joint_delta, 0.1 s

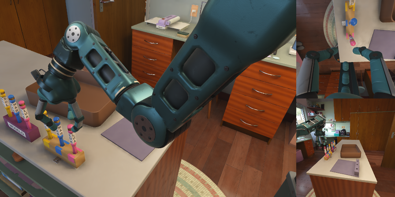R joints 28 19 97 38 -98 120, 479 -141 208, 0 -1 -100, -73 -68 0, 46, tips 0 -33 152, 27 15 153, -27 15 153. Torso joints 833. Base. Camera 158 244 614, 20 -80 -56, -96 -28 6

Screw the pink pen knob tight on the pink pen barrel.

R459458621499459581501t500500501i500500500m500500500
